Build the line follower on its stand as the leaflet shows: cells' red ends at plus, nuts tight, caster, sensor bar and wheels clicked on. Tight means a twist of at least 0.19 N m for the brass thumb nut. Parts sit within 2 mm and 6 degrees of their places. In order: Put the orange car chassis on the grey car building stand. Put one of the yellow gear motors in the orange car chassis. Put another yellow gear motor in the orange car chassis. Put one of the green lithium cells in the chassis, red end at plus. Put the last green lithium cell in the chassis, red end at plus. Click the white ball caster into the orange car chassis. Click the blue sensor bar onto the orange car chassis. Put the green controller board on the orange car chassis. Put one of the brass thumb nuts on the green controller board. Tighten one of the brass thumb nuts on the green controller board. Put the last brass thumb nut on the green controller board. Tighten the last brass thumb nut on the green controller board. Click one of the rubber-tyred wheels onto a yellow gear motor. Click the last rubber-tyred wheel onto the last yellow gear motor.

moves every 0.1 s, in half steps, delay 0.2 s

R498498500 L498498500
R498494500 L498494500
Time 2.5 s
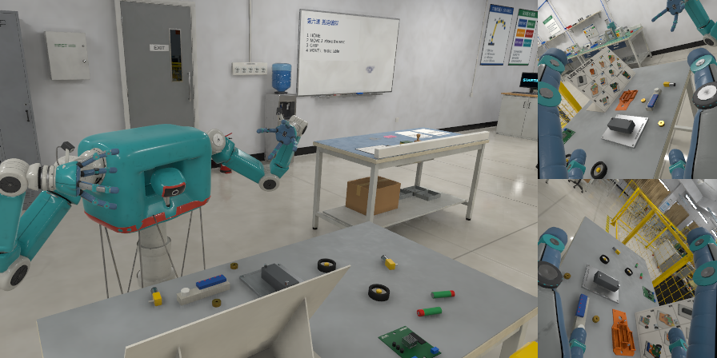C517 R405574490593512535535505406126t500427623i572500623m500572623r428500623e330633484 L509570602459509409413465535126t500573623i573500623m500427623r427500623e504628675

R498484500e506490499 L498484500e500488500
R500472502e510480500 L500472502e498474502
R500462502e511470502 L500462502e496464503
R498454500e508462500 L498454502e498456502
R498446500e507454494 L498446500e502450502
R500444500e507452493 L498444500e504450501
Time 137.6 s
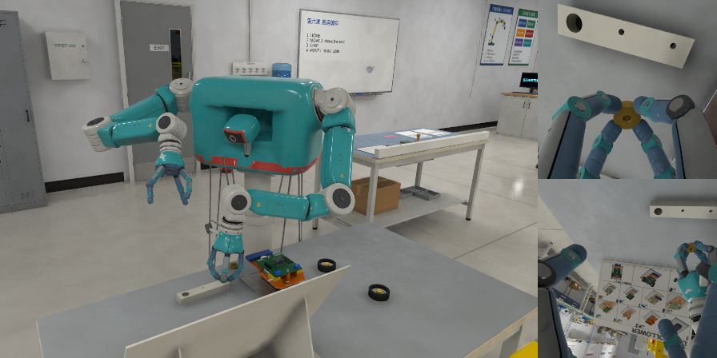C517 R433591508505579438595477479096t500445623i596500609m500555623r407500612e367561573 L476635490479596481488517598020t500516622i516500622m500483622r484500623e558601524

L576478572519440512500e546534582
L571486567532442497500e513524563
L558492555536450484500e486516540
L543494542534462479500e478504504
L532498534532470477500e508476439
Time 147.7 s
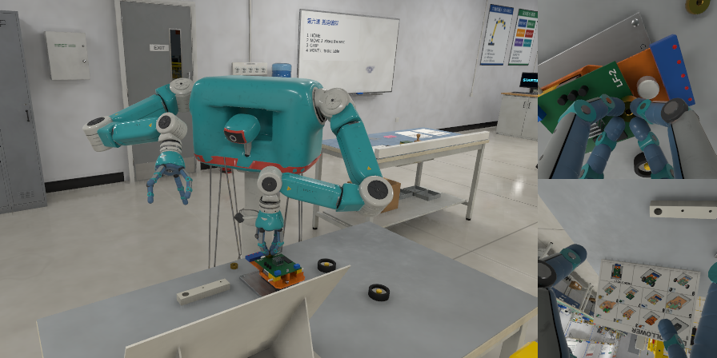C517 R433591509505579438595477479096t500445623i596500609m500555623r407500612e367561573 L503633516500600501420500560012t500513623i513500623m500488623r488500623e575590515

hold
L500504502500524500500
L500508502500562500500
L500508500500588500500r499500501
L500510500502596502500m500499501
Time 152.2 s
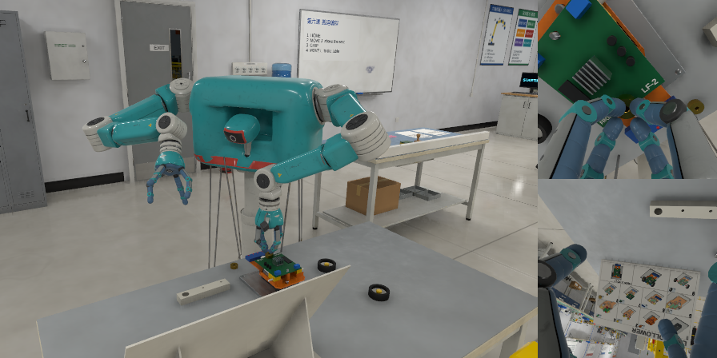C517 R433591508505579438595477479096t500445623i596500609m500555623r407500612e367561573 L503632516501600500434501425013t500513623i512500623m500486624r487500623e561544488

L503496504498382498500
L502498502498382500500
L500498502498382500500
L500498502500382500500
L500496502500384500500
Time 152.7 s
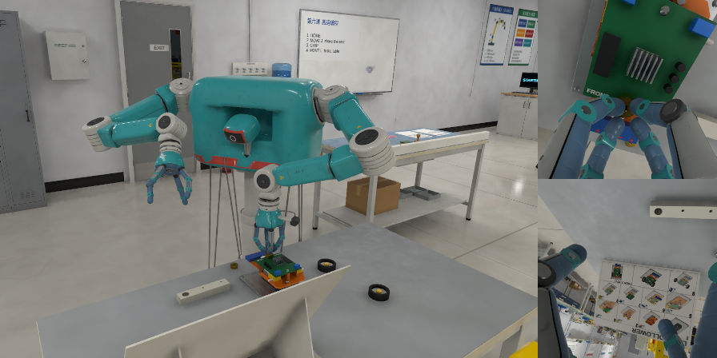C517 R433591509505579438595477479096t500445623i596500609m500555623r407500612e367561573 L503632516502600500536499407012t500513623i512500623m500487623r487500623e566554491

L502496500498384498500
L502498500498382498500e513530514
L500498502498382498500
L500498502498382500500
L500498502498382500500
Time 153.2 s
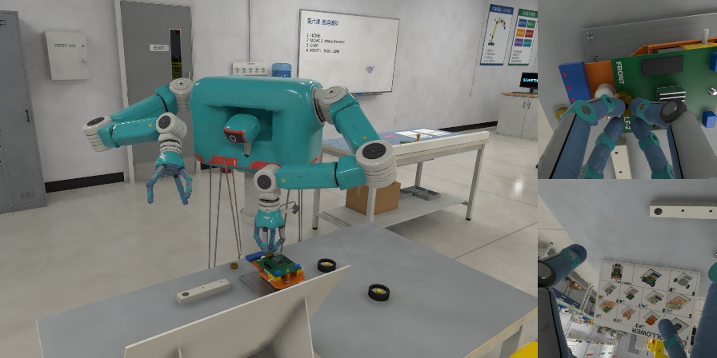C517 R433591509505579438595477479096t500445623i596500609m500555623r407500612e367561574 L503632516502600501600498500012t500513623i512500623m500487623r487500623e570563495

L502496502500384500500
L500496502500384500500
L500498502498382498500e510534520
L502498502498382498500
L502496502498382498500
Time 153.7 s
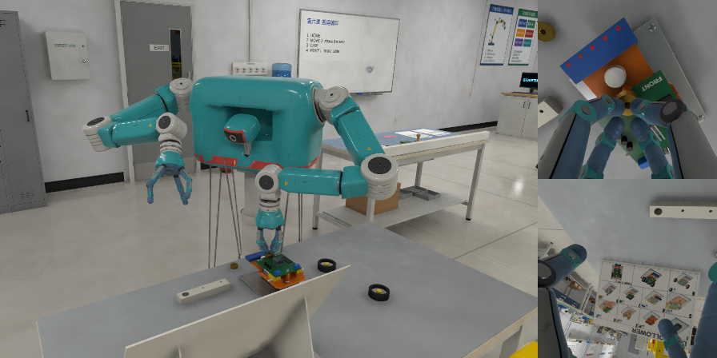C517 R433591509505579438595477479096t500445623i596500609m500555623r407500612e367561574 L503632516501600502555498583012t500513623i512500623m500487623r487500623e574573500

L500498502498382498500
L500498502498384498500
L500498502498384500500
L500496502498382500500e501540536
L500496502498384498500
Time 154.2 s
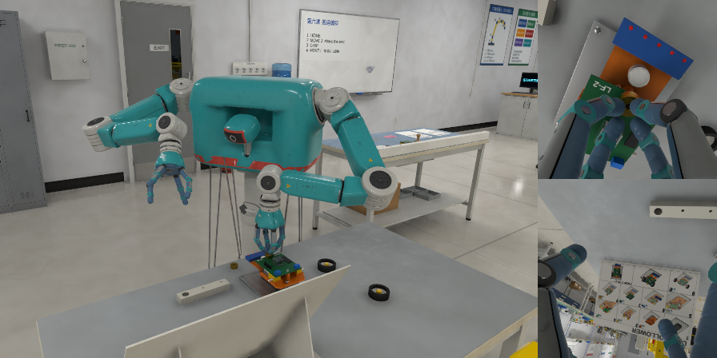C517 R433591509505579438595477479096t500445623i596500609m500555623r407500612e367561573 L503632516500600502451499587012t500513623i512500623m500487623r487500623e575584509

L502504502498418498500
L502514502498464498500
L500514502
L500506502500500500500
hold
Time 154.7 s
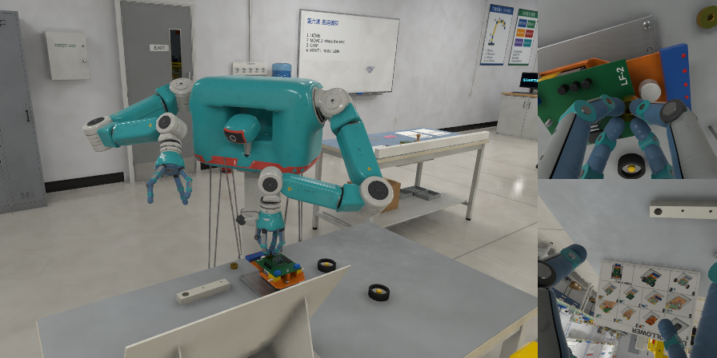C517 R433591509505579438595477479096t500445623i596500609m500555623r407500612e367561574 L503633516500600500411500545011t500512623i512500623m500487623r487500623e575591516

Lt500502501
hold
L502506500500528500500
L502508500500566500500t500503501
L502510500500588500500r500500501
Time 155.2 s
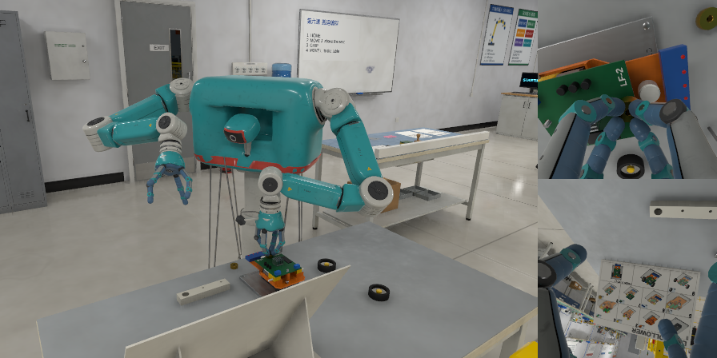C517 R433591509505579438595477479096t500445623i596500609m500555623r407500612e367561574 L503634516499600501418499557011t500511622i512500623m500487623r487500622e575590515

L502510500502594500500
L504510499502596500500
L504510499500596500500t500504502r499500502
L504512499500596500500
L504512499502596500500
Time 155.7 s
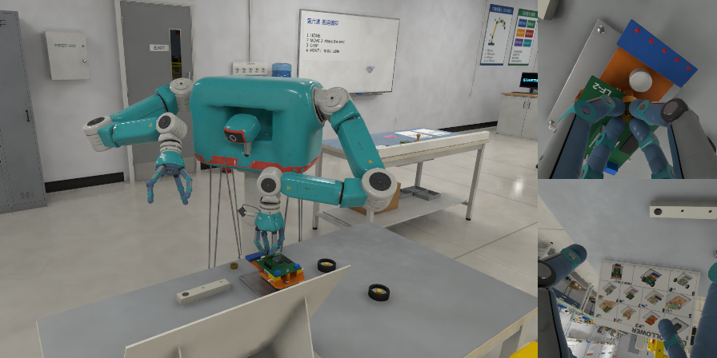C517 R433591509505578438595477479096t500445623i596500609m500555623r407500612e367561574 L503634516500600501489499599011t500512622i513500623m500487623r488500622e575582507

L504510497502594500500
L504510497502594500500t500504503
L504512499502596500500r497500503
L504512499500596502500
L504512497500596502500r496500503
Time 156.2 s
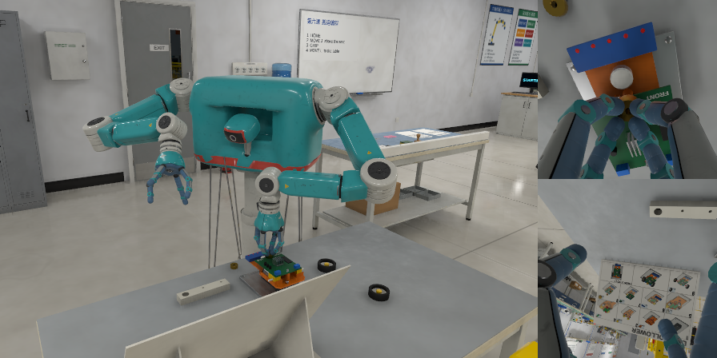C517 R433591509505578438595477479096t500445623i596500609m500555623r407500612e367561574 L503634516501600502562498578012t500512623i513500623m500487623r489500623e573573501

L504512497502596500500r495500503
L504512497502594500500
L504512497500594500500t500504502r494500503
L504510497500596500500r493500503
L504510497502596500500i499500499r492500503
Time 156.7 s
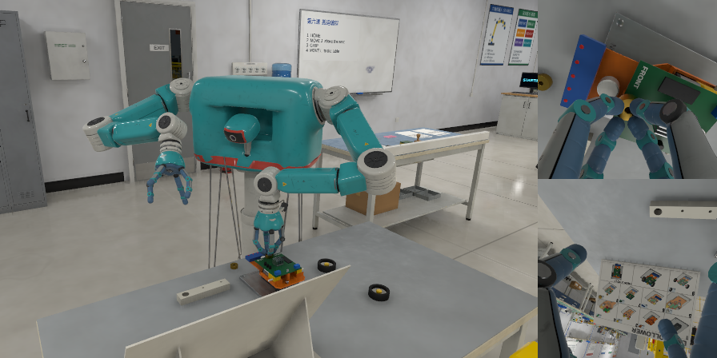C517 R433591509505578438595477479096t500445623i596500609m500555623r407500612e367561574 L503634516502600501600498503012t500512623i514500624m500487623r490500623e570566496

L505512495502594500500
L505512495500594502500i498500499r491500503
L503510495500596502500
L503510495502596500500t500505502r490500503
L501510494502594500500
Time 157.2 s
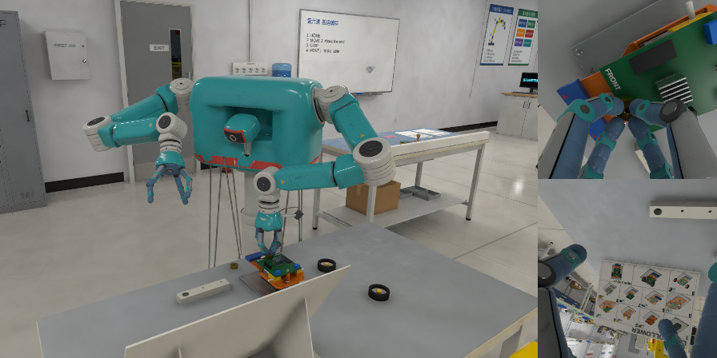C517 R433591509505578438595477479096t500445623i596500609m500555623r407500612e367561574 L503634516502600500567499426011t500512623i514500623m500487623r489500622e567558492

L501510494502594500500
L501510496500596502500t500506503m500501500r490500504
L501510496500596502500t500507503i497500499
L499510496502594500500r490500504
L499510494502594500500
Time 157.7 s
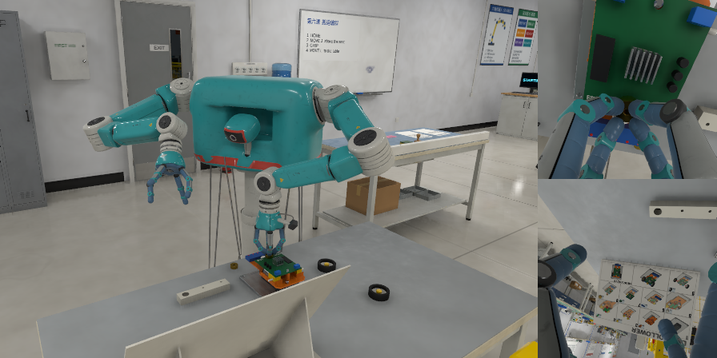C517 R433591509505578438595477479096t500445623i596500609m500555623r407500612e367561574 L504634516501600500487500401011t500511622i513500623m500486623r488500622e564551490

L499510496500596500500t500508503r489500504
L499510496500596500500t500508504m500502499r489500505
L499510496502596500500t500509504
L499510494502594502500
L499510496500594502500i497500499m500503499r489500505
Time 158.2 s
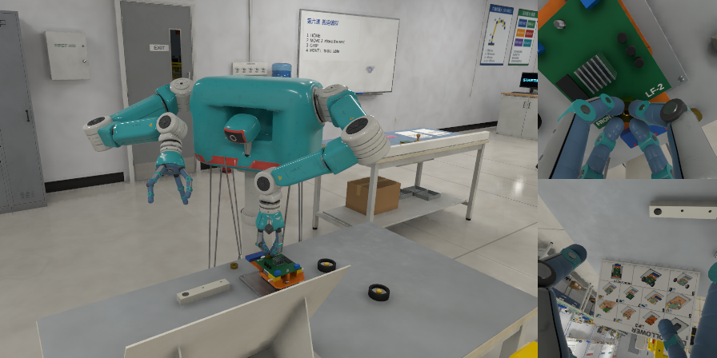C517 R433591509505578438595477479096t500445623i596500609m500555623r407500612e367561574 L504634516501600500416501446011t500511622i513500623m500486623r488500622e558543488

L499510496500586500500t500510504
L499510496500554500500t500501500i497500499r489500505
Lt500495498m500504499
Lt500494498
Lr488500506
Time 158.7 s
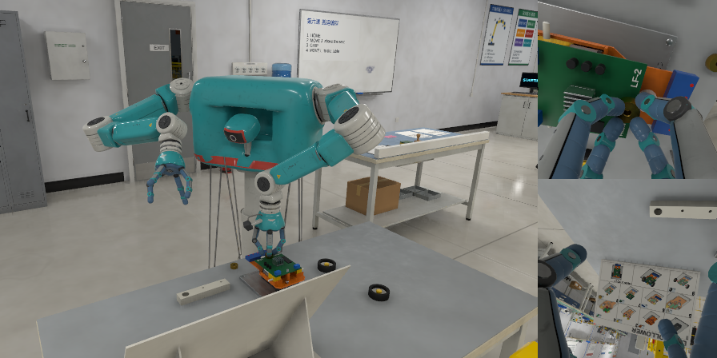C517 R433591509505578438595477479096t500445623i596500609m500555623r407500612e367561574 L504634516500600501400500500018t500517625i513500623m500486624r488500622e555538487

L500496500t500498499m500505499
L500490498498502498500
L500486500500490498500i500500499m500504498
L500488500498450498500i502500501m500499500r504500498
L500492502498410498500i502500501r509500496
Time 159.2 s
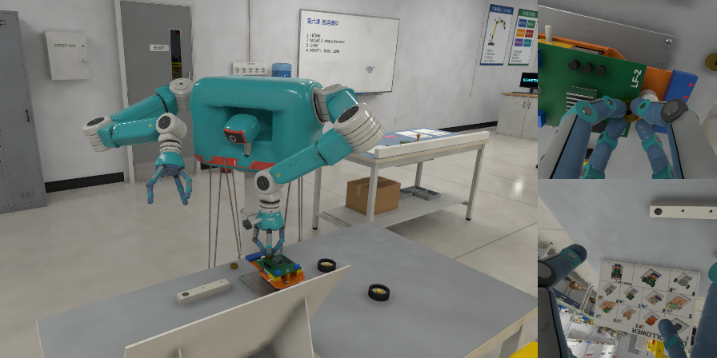C517 R433591508505579438595477479096t500445623i596500609m500555623r407500612e367561573 L503632516501600500400501493009t500513623i511500622m500490622r477500628e555537487

L502496502500392498500m500497501r510500496
L502498500500388500500r506500497
L500498500498388500500
L500496502498388498500
L500496502498390498500
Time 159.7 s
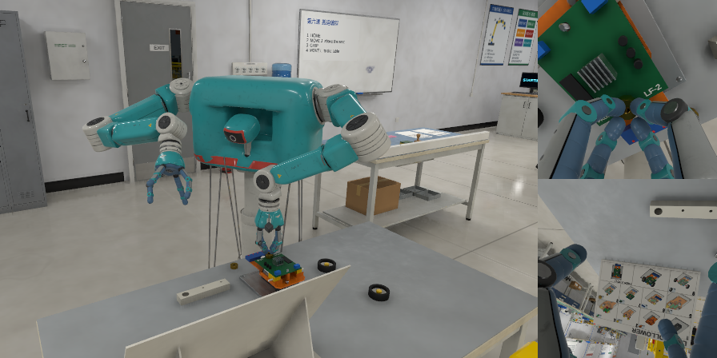C517 R433591508505579438595477479096t500445623i596500609m500555623r407500612e367561573 L503632515502600501444501417012t500513623i512500623m500488623r487500623e561545488

L500498502498390500500
L500498502498388500500
L502498502498388500500
L502498502500388500500
L500498502500388500500
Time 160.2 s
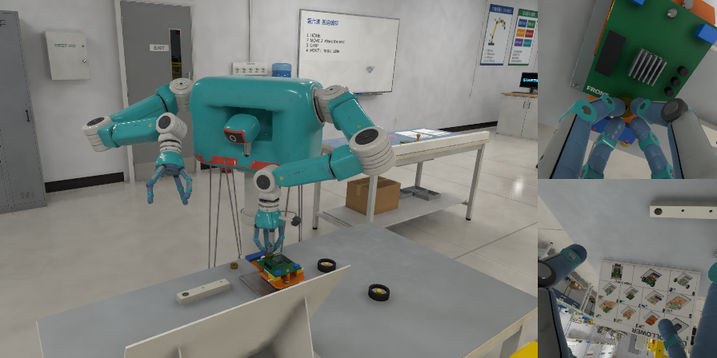C517 R433591509505579438595477479096t500445623i596500609m500555623r407500612e367561574 L503632516501600501551500414012t500513623i512500623m500487623r487500623e566553491

L500496500498388498500
L500496502498388498500e511528512
L500498502498388500500
L500498502498390500500
L500498502498388500500
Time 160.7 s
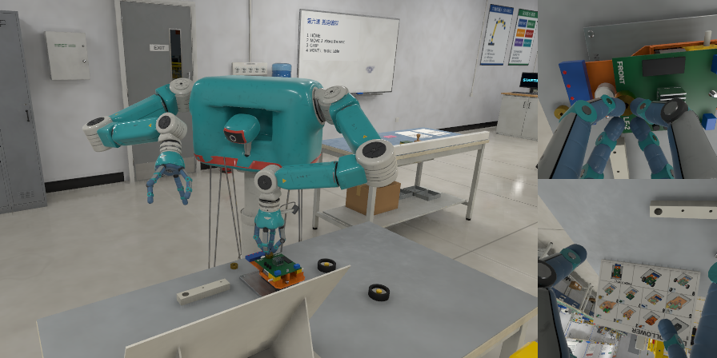C517 R433591509505579438595477479096t500445623i596500609m500555623r407500612e367561574 L503632516501600501600499491012t500513623i512500623m500487623r487500623e570562494

L500496502500388500500
L500496502500388500500
L500498502498390498500
L500498502498390498500e504534522
L500496502498388500500
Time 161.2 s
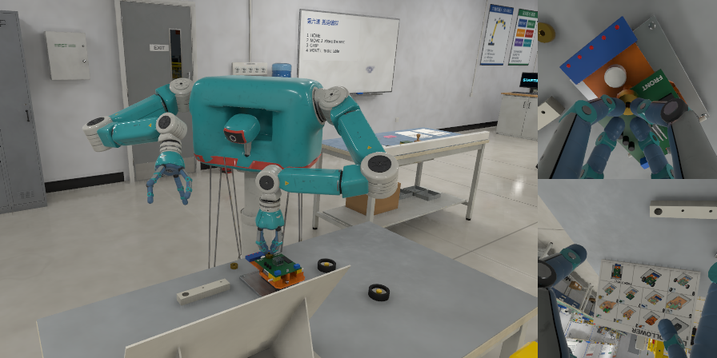C517 R433591509505579438595477479096t500445623i596500609m500555623r407500612e367561574 L503632516500600501559499581012t500513623i512500623m500487623r487500623e574572500

L500496502498388500500
L500498502498388498500
L500498502498388498500
L500498502498388498500e500538531
L500496502498388500500
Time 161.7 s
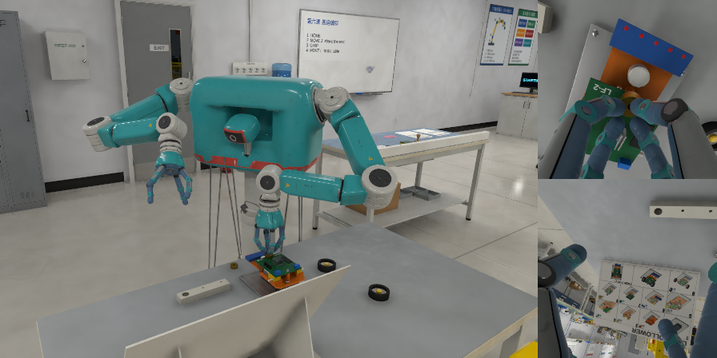C517 R433591509505579438595477479096t500445623i596500609m500555623r407500612e367561574 L503632516501600500460500592012t500513623i512500623m500487623r487500623e575583508

L500498502498400500500
L500508502498440500500
L500516502
L500510500500498500500
hold
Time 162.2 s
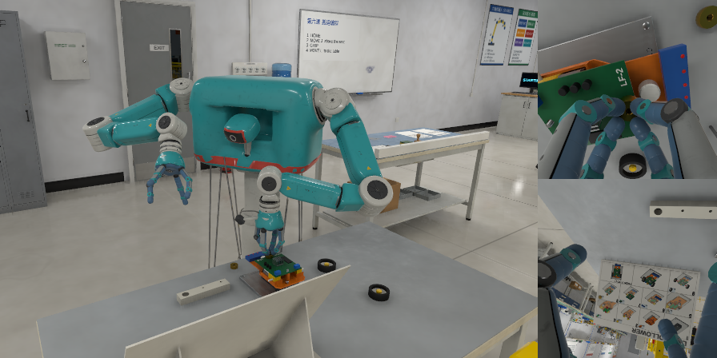C517 R433591509505579438595477479096t500445623i596500609m500555623r407500612e367561574 L503634516501600500411501545012t500513623i512500623m500487623r488500623e575591515

hold
L500506502500510500500
L500508502500542500500
L500508500500576500500r499500501
L500510500502592502500
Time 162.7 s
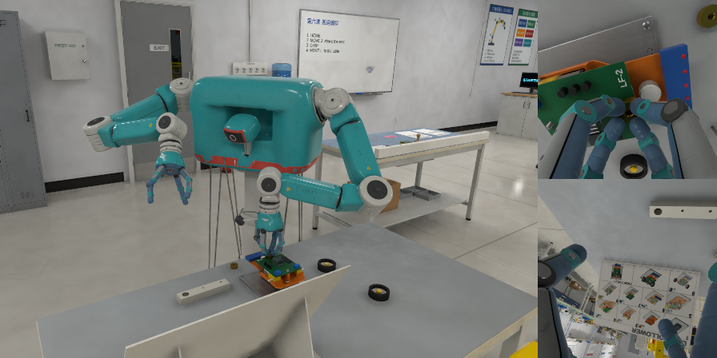C517 R433591509505578438595477479096t500445623i596500609m500555623r407500612e367561574 L503634516501600500421501562012t500513623i512500623m500487623r488500622e574589514

L500510500502596502500
L502510500502596502500
L502510500502596500500
L502510500502594500500m500499502r498500502
L502510500502594500500t500499500
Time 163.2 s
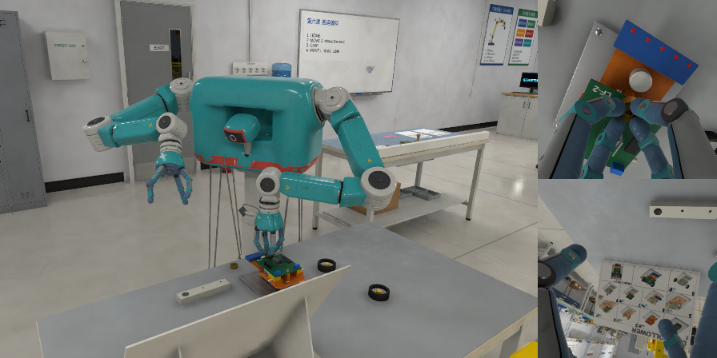C517 R433591509505578438595477479096t500445623i596500609m500555623r407500612e367561574 L503634516500600500488500599012t500513623i512500623m500488622r488500622e574581506

L502512500502596502500
L504512497502596502500
L504512497502596500500m500497502r497500502
L504510497502594500500r496500503
L503510495502594500500t500498499m500496503
